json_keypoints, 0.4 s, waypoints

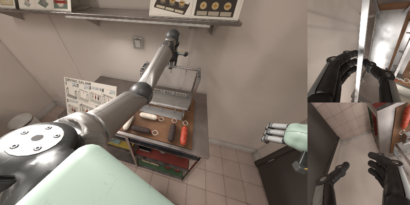R 526 -234 1197, 49 -1 -87, 1 100 -1, 45, tips 0 -32 145, 23 31 146, 0 31 147, -23 31 146. L 833 347 1176, 42 12 -90, -86 -27 -43, 10, tips 0 18 145, 23 -10 146, 0 -10 146, -23 -9 147. Base. Camera 124 43 1588, 58 37 -72, 54 -84 0
{"right": {"points": [466.6, -232.6, 1301.8, 525.4, -266.5, 1197.5, 525.9, -201.1, 1197.1], "thumb": [0.0, -32.4, 144.5], "index": [23.0, 31.4, 146.4], "middle": [0.0, 30.7, 146.7], "ring": [-23.0, 31.1, 146.4]}, "left": {"points": [783.3, 332.6, 1283.9, 820.6, 343.1, 1169.3, 846.3, 351.1, 1182.3], "thumb": [0.0, 18.0, 144.7], "index": [23.0, -9.8, 146.3], "middle": [0.0, -9.6, 146.4], "ring": [-23.0, -9.5, 146.5]}, "base": [0.0, 0.0, 0.000]}

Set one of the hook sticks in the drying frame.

{"right": {"points": [467.4, -231.6, 1301.4, 525.9, -267.1, 1197.5, 526.5, -201.3, 1196.2], "thumb": [0.0, -32.4, 144.4], "index": [23.0, 31.0, 146.3], "middle": [0.0, 31.0, 146.4], "ring": [-23.0, 31.3, 146.2]}, "left": {"points": [783.1, 332.7, 1283.0, 819.9, 343.1, 1168.2, 846.8, 351.4, 1181.8], "thumb": [0.0, 19.0, 144.7], "index": [23.0, -10.9, 146.3], "middle": [0.0, -10.7, 146.4], "ring": [-23.0, -10.5, 146.5]}, "base": [0.0, -0.1, 0.000]}
